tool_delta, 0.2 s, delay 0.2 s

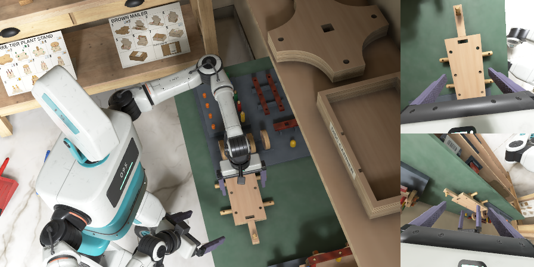R -161 1416 639, 48 71 52, -74 0 67, 128. L -33 1506 823, 1 100 0, -99 1 -16, 128. Base. Camera 1587, -10 81 57, 99 12 0

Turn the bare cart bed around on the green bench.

R500500500 L500500508500500500500 B500500500
